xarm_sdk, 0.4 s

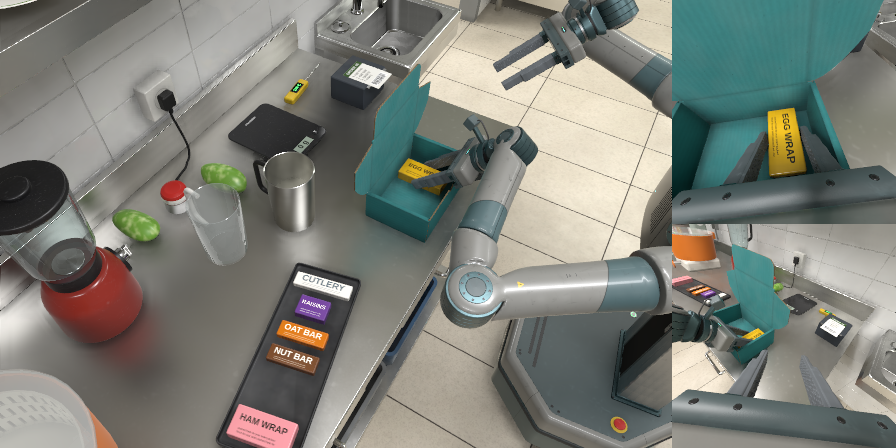R 545 -117 206, 70 41 -59, 51 -86 0, 59. L 646 95 25, 71 -9 -70, -13 -99 0, 61. Base. Camera 459 981 968, 27 -55 -79, -91 -42 -1
right.set_servo_cartesian([545.0, -117.1, 205.7, 179.8, -53.9, 30.7])
right.set_gripper_position(392)
left.set_servo_cartesian([645.9, 94.6, 24.9, 179.8, -45.4, -7.1])
left.set_gripper_position(404)
base.move(0.0, 0.0, 0.0)

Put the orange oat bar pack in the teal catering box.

right.set_servo_cartesian([545.2, -117.1, 205.6, 179.7, -53.9, 30.8])
left.set_servo_cartesian([646.9, 98.5, 77.8, 179.8, -45.4, -7.1])
base.move(0.0, 0.1, 0.0)
